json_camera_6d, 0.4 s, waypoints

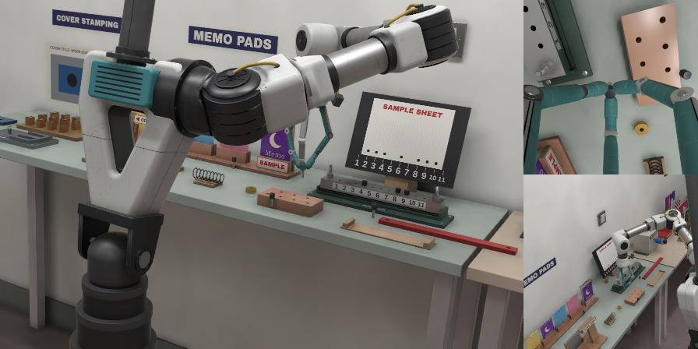R 99 -23 1721, -8 96 28, -96 1 -29, 7, tips 0 -10 198, 8 4 199, -9 5 199. Base. Camera 530, 7 -96 -27
{"arm": {"position": [0.099, -0.023, 1.721], "rotation": [0.281, 0.286, -0.916, -0.957, 0.009, -0.291], "gripper": 0.007, "thumb": [0.000, -0.010, 0.198], "index": [0.008, 0.004, 0.199], "middle": [-0.009, 0.005, 0.199]}, "base": [0.000, 0.000, 0.000]}

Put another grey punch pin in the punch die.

{"arm": {"position": [0.209, -0.023, 1.732], "rotation": [0.463, 0.277, -0.842, -0.884, 0.070, -0.463], "gripper": 0.006, "thumb": [0.000, 0.004, 0.193], "index": [-0.011, -0.006, 0.190], "middle": [0.010, -0.007, 0.190]}, "base": [0.000, 0.001, 0.000]}
